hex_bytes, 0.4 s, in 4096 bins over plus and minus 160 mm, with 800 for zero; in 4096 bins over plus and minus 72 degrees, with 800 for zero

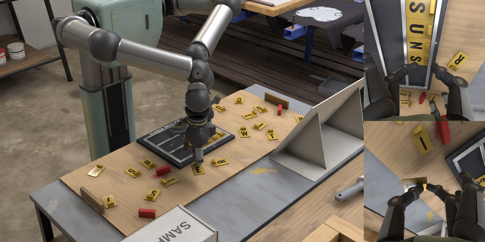R 21 899 1258, -2 100 5, -16 -5 98, 3, tips 0 -10 144, 23 78 145, 0 11 146, -23 78 145. L 40 914 1423, -2 100 3, 68 4 -73, 26, tips 0 23 145, 23 -102 130, 0 -21 147, -23 -102 129. Base. Camera 987, -2 51 86, 100 3 0

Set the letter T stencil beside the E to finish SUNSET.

7F589C8047EE7BACBDFFF800800800800800800800800800800800800A6A8F274F80E7B3534CB0800800800800800800800800800800800800800800800
